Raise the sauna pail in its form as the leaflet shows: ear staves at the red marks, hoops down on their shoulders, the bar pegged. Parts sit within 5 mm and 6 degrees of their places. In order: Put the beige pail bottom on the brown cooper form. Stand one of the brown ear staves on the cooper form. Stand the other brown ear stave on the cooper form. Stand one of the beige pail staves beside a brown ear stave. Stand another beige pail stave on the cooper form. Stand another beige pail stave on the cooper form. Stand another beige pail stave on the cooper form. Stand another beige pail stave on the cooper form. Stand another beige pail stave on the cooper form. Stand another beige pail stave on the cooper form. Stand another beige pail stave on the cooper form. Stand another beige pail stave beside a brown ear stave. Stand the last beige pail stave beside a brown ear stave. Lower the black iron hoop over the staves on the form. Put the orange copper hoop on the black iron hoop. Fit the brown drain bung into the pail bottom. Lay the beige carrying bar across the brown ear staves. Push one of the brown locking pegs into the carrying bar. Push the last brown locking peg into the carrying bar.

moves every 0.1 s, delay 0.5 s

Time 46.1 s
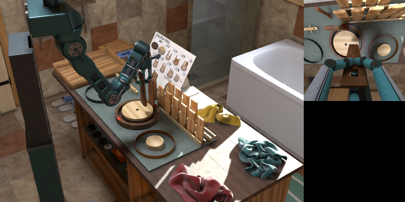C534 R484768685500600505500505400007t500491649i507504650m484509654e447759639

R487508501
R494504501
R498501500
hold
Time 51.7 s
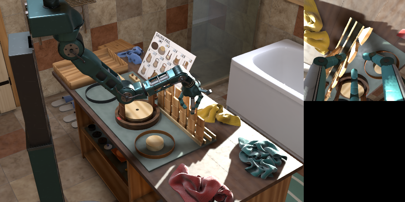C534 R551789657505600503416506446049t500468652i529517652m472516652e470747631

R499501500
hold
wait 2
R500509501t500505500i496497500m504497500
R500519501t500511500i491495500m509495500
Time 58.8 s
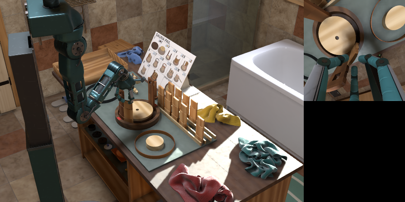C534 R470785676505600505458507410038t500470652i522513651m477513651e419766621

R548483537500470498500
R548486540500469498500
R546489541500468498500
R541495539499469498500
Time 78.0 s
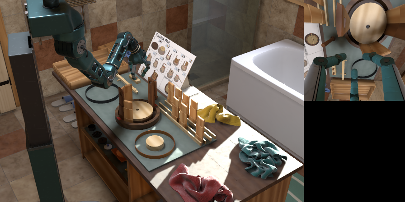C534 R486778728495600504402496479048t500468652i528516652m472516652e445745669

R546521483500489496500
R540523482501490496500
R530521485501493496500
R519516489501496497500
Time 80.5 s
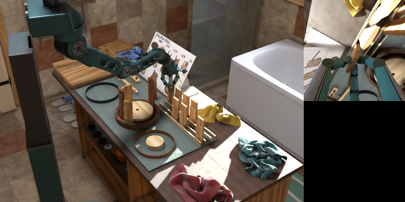C534 R528799725505600503416506447011t500483652i510506649m490506650e464736667

R493471501499501501500i496495497m505495497
R484470502498501503500i496495497m505495497
R469468504497501504500i496495497m504495497
R455469507496501505500i496495497m504494497
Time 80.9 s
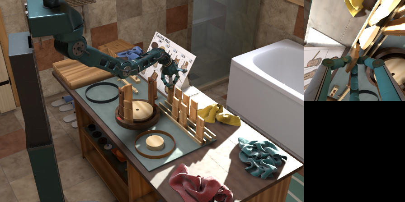C534 R528797725505600503416506447011t500483652i510506650m490506650e464736667

R446472511498503506500t500512494i497495497m504494497
R441477515501504506500i497494497m504494497
R438484515504505505500i497494498m504494497
R436490515506506505500i497494498m503493497
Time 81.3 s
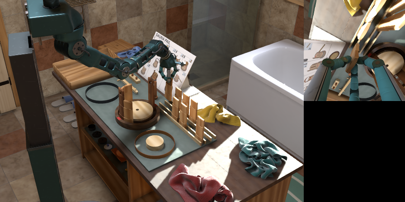C534 R521784726502600501415503448011t500483652i510506650m490506650e461737667

R435496510506507505500i497494498m503493497
R436499505505508504500t500513494i497494497m503493497
R439503495503509503500i498493497m503493497
R443506485501509503500i498493498m502493498
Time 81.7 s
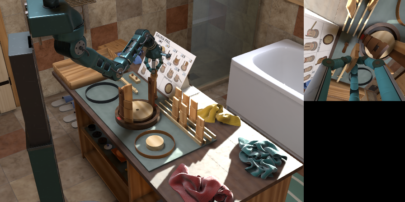C534 R497775731495600503412497452011t500483652i510506650m490506650e451742670

R448509473498510502500i498493498m502493498
R452511463496510501500i498493498m502493498
R461513456495510499500i498493497m502493497
R472514454494511498500i499493498m502493497
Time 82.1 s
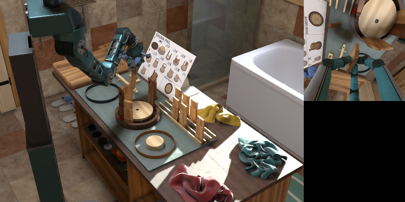C534 R470774733491599511407496462011t500483652i510506650m490506650e437749667

R485514455494511496500t500513493i499493498m502493497
R497513459494510494500i499493498m501493497
R507511467495508493500i499493498m501492498
R512509477496507493500i500493498m501492498
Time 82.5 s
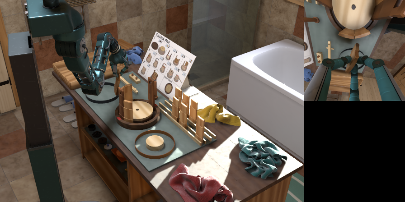C534 R450778718492599509403495476011t500483652i510506650m490506650e426758656

R511506487498505495500i500493498m501493498
R507503494499502497500i500493498m501493498
R503501498499501498500i499493498m501493498
Ri499493498m501493498
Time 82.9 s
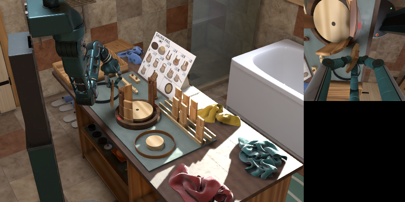C534 R448783701501600503400502491011t500483652i510506650m490506650e422763644

Ri500493498m501493498
Ri500493498m501493498
R501500500i500493498m501493498
R505503500500498501500i499493499m501493498
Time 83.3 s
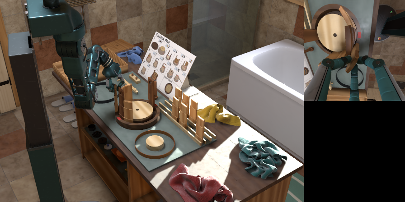C534 R451785697507600501400507496011t500483652i511506650m490506650e421763641

R510506500499497501500i499493499m501493498
R510507500i499493499m501493498
R507508500i499493498m501493498
R504508500i499493498m501493498
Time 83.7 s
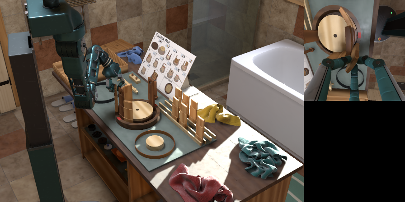C534 R451785697507600500400507496011t500483652i511506649m490506650e421763641

R502508500i499493498m501493498
R501508500i500493498m501493498
R501509500i500493498m501493498
R501511500i500493498m501493498
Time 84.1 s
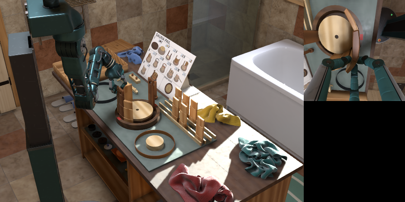C534 R455788697506600499400506493011t500483652i511506650m490506650e422763640

R501512500i499493498m501493498
R501510499i499493498m501493498
R500506500i499493498m501493498
R500503500i499493498m501493498
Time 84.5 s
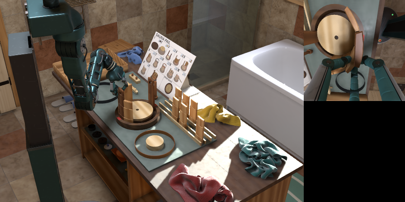C534 R455792698506600499400506493011t500483652i511506650m490506650e422764639

Ri500493498m501493498
R500501500i500493498m501493498
Ri500493498m501493498
Rt500510495i499496499m501495499
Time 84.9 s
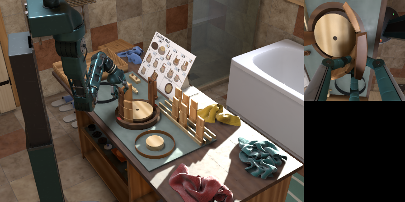C534 R456796697506600500400506493011t500483652i511506650m490506650e422764637

Rt500503499i500498500m500498500
Rt500499500i501500500m499500500
Rt500499500i501501500m499501500
R500499500t500499499i502501500m498501500
R500491500t500499499i503502500m497502500
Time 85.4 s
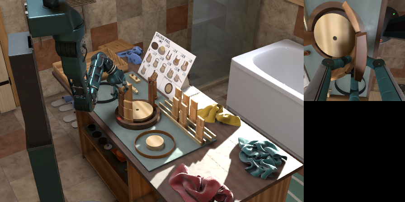C534 R456796697506600500400506493012t500482652i511506650m490506650e422764637

R500481501t500495500i506504501m493504501
R499473503501501500500t500488501i512507502m487507502
R498470506502503499500i512507503m487507502
R500471513503506498500t500493500i509505502
R504475518504510497500i505503501m495503501
R513480518505512497500i503502500
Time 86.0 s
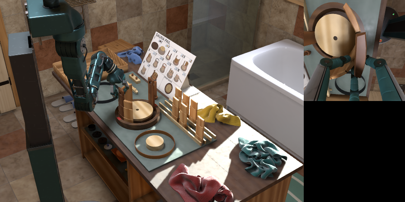C534 R456792698506600500400506493020t500479652i514508650m486508650e422764638

R521484513506513497500
R530489504506515497500
R536493495505517497500
R544497485505520497500
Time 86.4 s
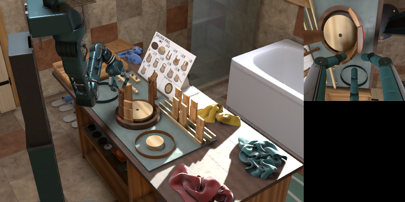C534 R456780702509600504400509502045t500468652i526515652m474515652e423761647

R550500477505522498500
R553504472505524500500
R553507470504524500500
R554508470503524501500
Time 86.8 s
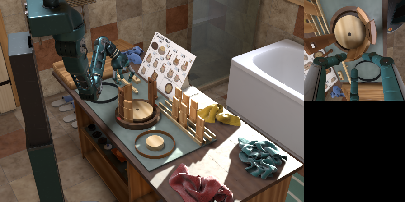C534 R468775705515599509404512524047t500468652i528516652m473516653e428759653

R554508471503525502500
R555509474504526502500
R555509476504526502500
R556510477504527503500
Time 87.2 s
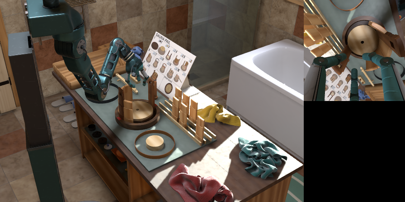C534 R490777695518598510418510556047t500468652i528516652m473516653e437758651

R556510477504528504500
R552511477504527505500
R546512479504526505500
R534512483503521503500
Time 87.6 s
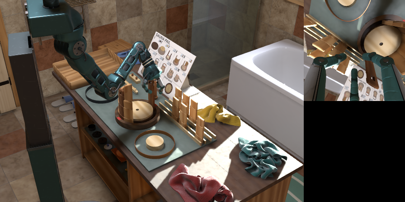C534 R513780684518598509443503582047t500468652i528516652m473516653e450753652

R522511488502514502500
R511509493501508501500
R504505498501504500500
R501502500
